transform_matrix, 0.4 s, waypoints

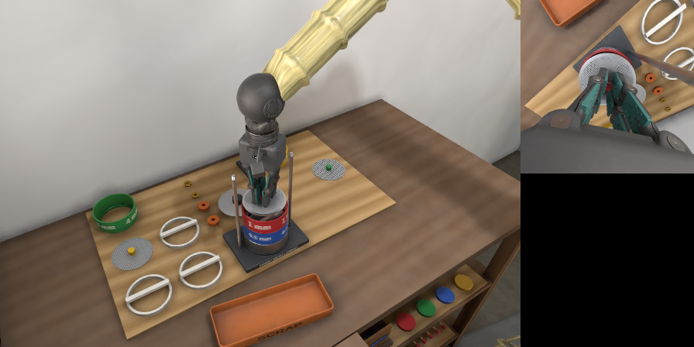R 714 -38 167, 0 0 -100, 100 6 0, 10. Base. Camera 424 496 748, 37 -66 -65, -88 -47 -3
matrix: -0.065 0.998 -0.004 0.714 0.998 0.065 0.004 -0.038 0.004 -0.004 -1.000 0.167; gripper: 0.010
base: 0.000 0.000 0.000

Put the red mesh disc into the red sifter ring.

matrix: -0.066 0.998 -0.003 0.713 0.998 0.066 0.005 -0.038 0.005 -0.002 -1.000 0.155; gripper: 0.000
